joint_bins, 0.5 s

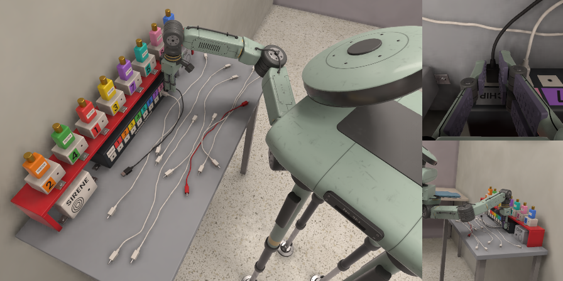R joints 43 100 -73 92 98 -100 26, 774 45 52, 13 6 -99, -42 91 0, 16. Torso joints 600. Base. Camera -11 538 894, 45 -40 -80, -67 -74 0

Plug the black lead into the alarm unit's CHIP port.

133 127 131 135 129 127 131 60 128 128 128 128
